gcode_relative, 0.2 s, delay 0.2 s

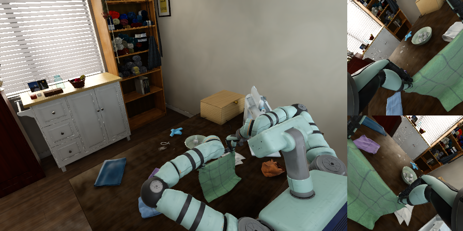R 515 -99 189, -1 0 -100, 100 5 -1, 0, tips 12 33 106, 17 42 105, 3 42 105. L 518 97 191, -2 1 -100, -100 6 2, 0, tips 12 -33 105, 20 -40 105, 3 -41 106. Base. Camera -24 540 845, 76 -44 -47, -54 -84 -8

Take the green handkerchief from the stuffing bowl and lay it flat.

T1 G91 G1 X21.7 Y0.5 Z-19.5 A0.0 B-1.7 C0.0 S0.0
T2 G91 G1 X21.6 Y0.0 Z-18.5 A-0.2 B-1.4 C0.0 S0.0
